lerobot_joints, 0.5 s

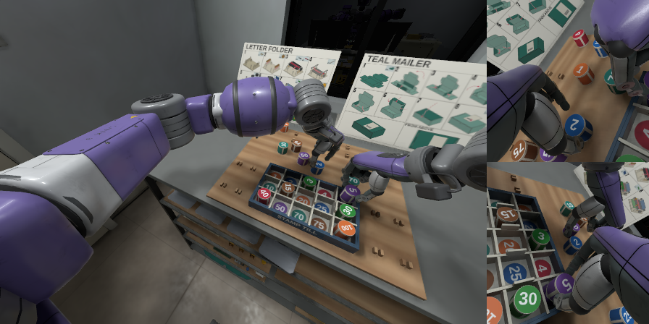R joints 129 52 -102 116 77 -48 25, 508 -97 72, 0 0 -100, 71 70 0, 17, tips 15 24 124, 15 67 125, 7 44 63, -10 43 56. L joints 110 26 -79 91 62 -63 31, 597 -15 60, 0 0 -100, -81 59 0, 28, tips 15 -17 124, 15 -77 125, 6 -43 74, -10 -40 66. Torso joints 367. Base. Camera 178 37 399, 64 32 -70, 45 -89 0
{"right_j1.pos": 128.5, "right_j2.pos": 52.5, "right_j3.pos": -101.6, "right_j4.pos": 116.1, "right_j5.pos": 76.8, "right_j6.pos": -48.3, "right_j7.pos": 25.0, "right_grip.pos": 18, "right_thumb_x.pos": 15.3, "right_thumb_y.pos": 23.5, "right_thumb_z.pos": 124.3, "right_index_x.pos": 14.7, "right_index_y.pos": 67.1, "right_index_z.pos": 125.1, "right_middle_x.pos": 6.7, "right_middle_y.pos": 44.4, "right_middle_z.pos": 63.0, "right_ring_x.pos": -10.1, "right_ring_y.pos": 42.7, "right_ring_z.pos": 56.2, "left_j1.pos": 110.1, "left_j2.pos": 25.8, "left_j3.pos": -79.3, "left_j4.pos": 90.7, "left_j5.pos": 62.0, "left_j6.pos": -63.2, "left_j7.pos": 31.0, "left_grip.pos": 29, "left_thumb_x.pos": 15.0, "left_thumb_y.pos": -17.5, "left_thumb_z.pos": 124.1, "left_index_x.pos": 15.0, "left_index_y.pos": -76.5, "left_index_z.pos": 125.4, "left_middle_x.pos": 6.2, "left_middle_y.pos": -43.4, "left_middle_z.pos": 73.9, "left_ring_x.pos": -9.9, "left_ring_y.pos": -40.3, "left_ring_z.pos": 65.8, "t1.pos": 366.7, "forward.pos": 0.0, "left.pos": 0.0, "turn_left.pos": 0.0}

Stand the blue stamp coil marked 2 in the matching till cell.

{"right_j1.pos": 127.3, "right_j2.pos": 52.1, "right_j3.pos": -103.9, "right_j4.pos": 115.8, "right_j5.pos": 74.0, "right_j6.pos": -45.8, "right_j7.pos": 26.3, "right_grip.pos": 3, "right_thumb_x.pos": 16.2, "right_thumb_y.pos": 34.8, "right_thumb_z.pos": 122.1, "right_index_x.pos": 16.5, "right_index_y.pos": 56.8, "right_index_z.pos": 122.9, "right_middle_x.pos": 6.7, "right_middle_y.pos": 45.4, "right_middle_z.pos": 63.1, "right_ring_x.pos": -10.0, "right_ring_y.pos": 43.6, "right_ring_z.pos": 55.3, "left_j1.pos": 108.7, "left_j2.pos": 25.5, "left_j3.pos": -80.0, "left_j4.pos": 90.1, "left_j5.pos": 60.8, "left_j6.pos": -62.2, "left_j7.pos": 31.0, "left_grip.pos": 17, "left_thumb_x.pos": 15.1, "left_thumb_y.pos": -23.8, "left_thumb_z.pos": 124.1, "left_index_x.pos": 15.1, "left_index_y.pos": -66.9, "left_index_z.pos": 125.4, "left_middle_x.pos": 6.2, "left_middle_y.pos": -43.5, "left_middle_z.pos": 74.1, "left_ring_x.pos": -9.9, "left_ring_y.pos": -40.3, "left_ring_z.pos": 65.9, "t1.pos": 367.1, "forward.pos": 0.0, "left.pos": 0.1, "turn_left.pos": 0.0}
